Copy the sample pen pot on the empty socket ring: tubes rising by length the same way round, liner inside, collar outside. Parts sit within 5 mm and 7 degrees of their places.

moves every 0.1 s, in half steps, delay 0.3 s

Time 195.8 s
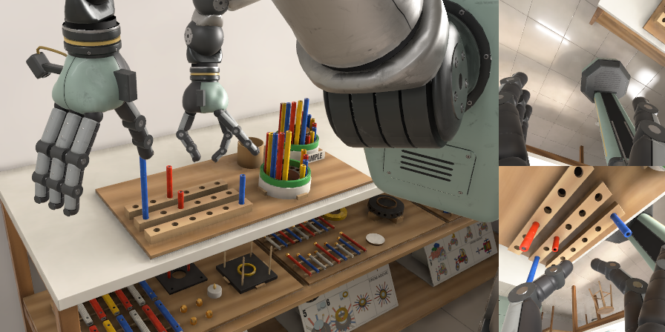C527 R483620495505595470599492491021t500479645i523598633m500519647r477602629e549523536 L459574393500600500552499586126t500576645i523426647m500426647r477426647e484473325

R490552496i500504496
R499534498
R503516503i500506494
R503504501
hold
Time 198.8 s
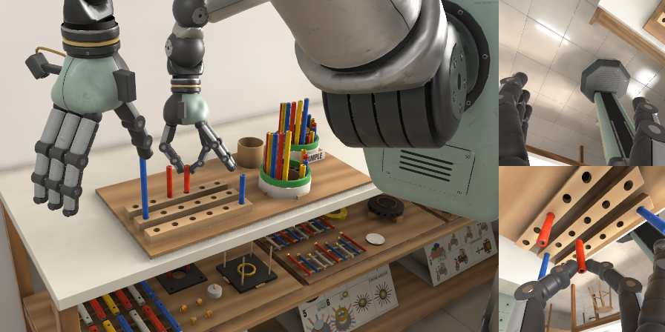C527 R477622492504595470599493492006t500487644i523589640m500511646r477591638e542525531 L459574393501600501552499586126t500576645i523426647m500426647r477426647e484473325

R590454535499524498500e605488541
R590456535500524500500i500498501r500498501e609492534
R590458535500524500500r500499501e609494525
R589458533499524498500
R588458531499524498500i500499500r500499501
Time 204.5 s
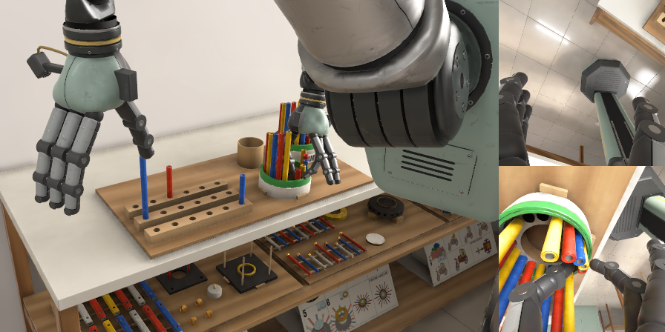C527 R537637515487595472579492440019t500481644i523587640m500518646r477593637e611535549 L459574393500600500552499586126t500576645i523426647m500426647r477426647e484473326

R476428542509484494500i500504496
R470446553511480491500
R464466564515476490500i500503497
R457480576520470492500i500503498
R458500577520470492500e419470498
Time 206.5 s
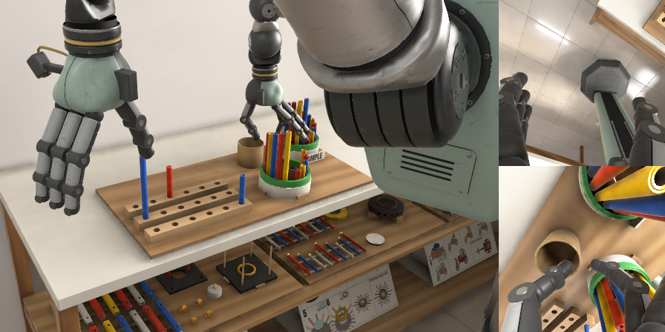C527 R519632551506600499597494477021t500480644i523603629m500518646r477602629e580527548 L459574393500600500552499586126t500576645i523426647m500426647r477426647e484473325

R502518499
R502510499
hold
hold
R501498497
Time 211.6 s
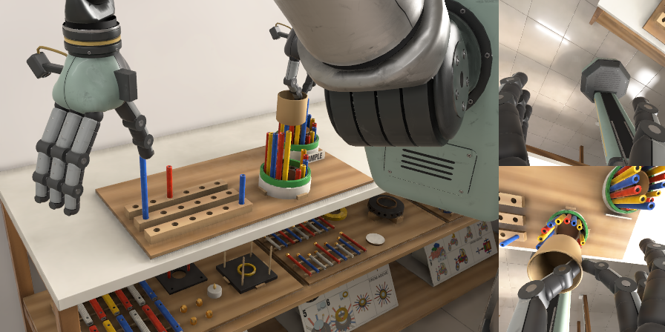C527 R536597530504600503568495573000t500490644i523577645m500506646r477578645e600504545 L459574393500600500552499586126t500576645i523426647m500426647r477426647e483473326

R502562499
R502576499
R499580498
R499578498t500508496m500489495e479546511
R501570497e487556512
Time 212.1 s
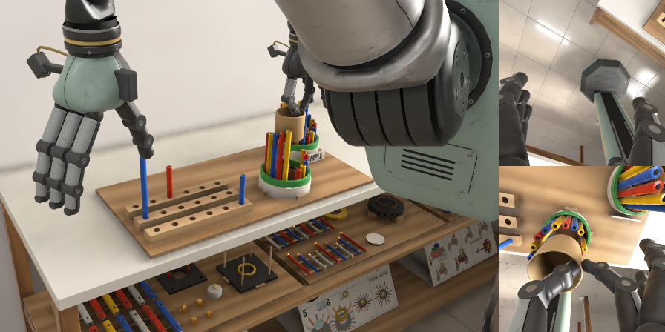C527 R535609530504600502568495573000t500490644i523577645m500506646r477578645e598508546 L459574393500600500552499586126t500576645i523426647m500426647r477426647e483473326

R504558498e493550509
R502540499e496532506
R501524497e497520503
R501512497
hold
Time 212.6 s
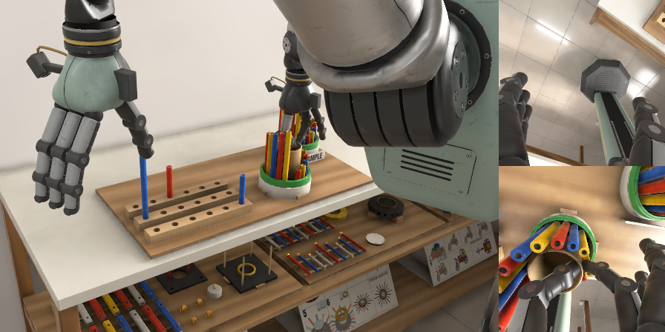C527 R536628530505600503568495573000t500490644i523577645m500506646r477578645e593521549 L459574393500600500552499586126t500576645i523426647m500426647r477426647e484473326

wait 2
R502500499
R503504501
R503508501
R502510499
R501514497
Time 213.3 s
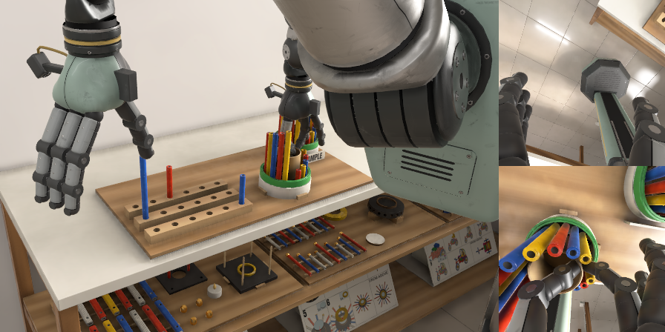C527 R535630530504600503568495573000t500490644i523577645m500506646r477578645e593524549 L459574393500600500552499586126t500576645i523426647m500426647r477426647e484473326

R501518497e499518503
R502520499e499522503
R502518499e496518502
R502510499
hold
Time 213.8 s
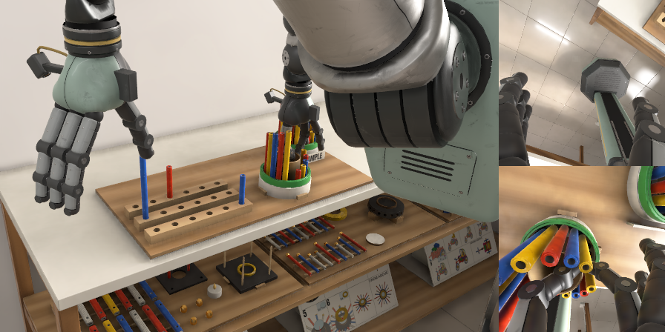C527 R535634530504600503568495574000t500490644i523577645m500506646r477578645e592526550 L459574393501600500552499586126t500576645i523426647m500426647r477426647e484473326

R501498497
hold
Rt500506498m500492497
Rt500502499m500497499
Rt500499500m500501500
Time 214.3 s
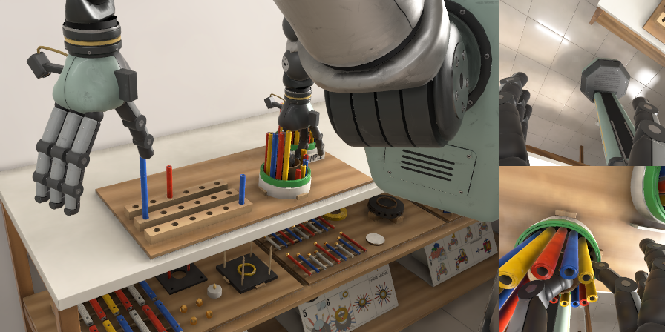C527 R536637530504600503568495573000t500490644i523577645m500506646r477578645e592529550 L459574393501600500552499586126t500576645i523426647m500426647r477426647e484473326

hold
Rt500499500
Rt500499500m500501500
Rt500497500m500503500
Rt500492500i500508496m500509500r500508496
Rt500490500i500514493m500510500r500514492
Rt500493500i500514492r500519488
Ri500516490m500505500r500516489
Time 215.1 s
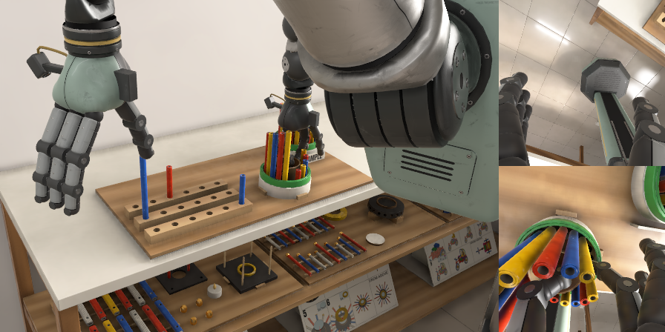C527 R536637530504600503568495573003t500488644i523577645m500508646r477578645e592529550 L459574393501600500552499586126t500576645i523426647m500426647r477426647e484473326

Ri500512491r500512491
R502494499i500510493
R502474499i500504496r500504497
R499448498i500504496
R495420493500498500500i500502498
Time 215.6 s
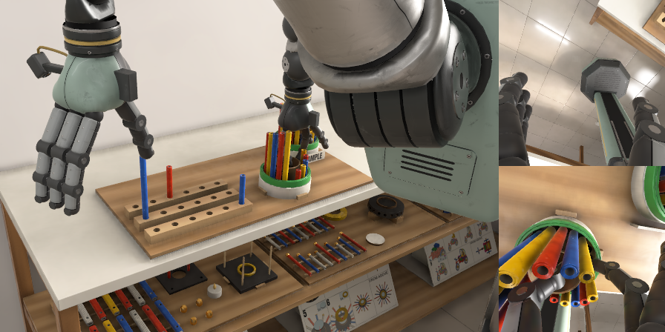C527 R536637530504600503568495573021t500480644i523598633m500519646r477599633e592529550 L459574393501600500552499586126t500576645i523426647m500426647r477426647e484473326

R487404488
R472408479500494500500e477448492
R457420468500488500500e454436487
R440438458501484497500e425438481
R422452447501480497500e404440472
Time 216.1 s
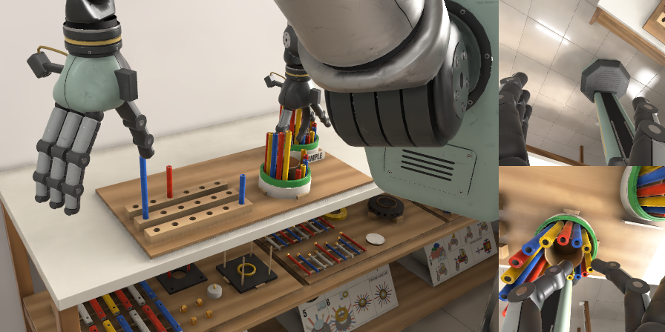C527 R533619529503600503567496574022t500479644i523602629m500519646r477602630e593519549 L459574393500600500552499586126t500576645i523426647m500426647r477426647e484473326

R413466440500478500500e397448464
R412478438500478500500r500501499e400464461
R412482438500478500500e400478456
R412482438500478500500e406484454
R413482440501478502500e410488448
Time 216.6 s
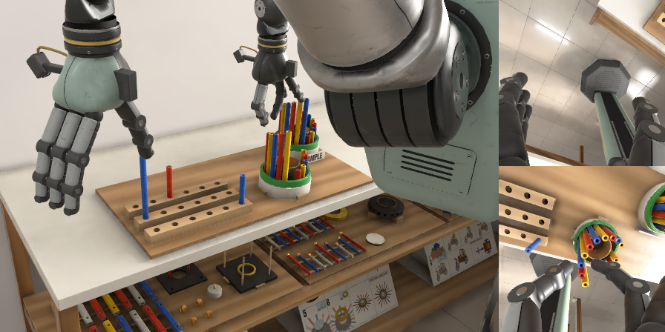C527 R516606518504600504555494584022t500479644i523602629m500519646r477602630e575506543 L459574393500600500552499586126t500576645i523426647m500426647r477426647e484473326

R412482438501476502500e412490443
R415484440500476500500e419492438
R413482440500478500500
R413484440501478502500
R414486442501478502500
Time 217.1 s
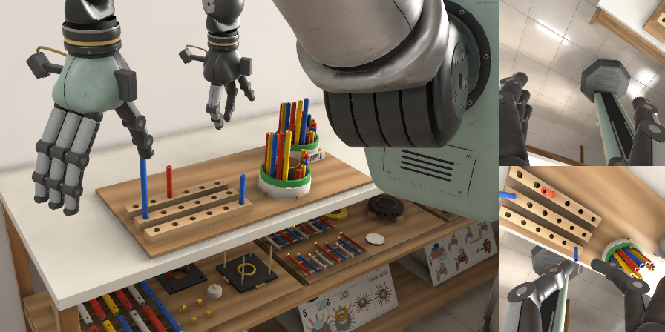C527 R489600500503600506533493594022t500479644i523602629m500519646r477601630e545501526 L459574393500600500552499586126t500576645i523426647m500426647r477426647e484473326

R422496447500480500500
R432508454501482502500
R449520465501486502500
R464532476501490502500
R476544484501494502500
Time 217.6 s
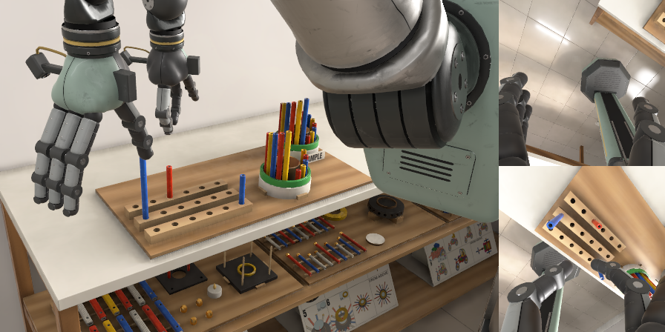C527 R467598486503600507515493599022t500479644i523602629m500519646r477601630e529501509 L459574393500600500552499586126t500576645i523426647m500426647r477426647e484473325

R485550489501496502500
R493546494
R497534497
R502516499
hold
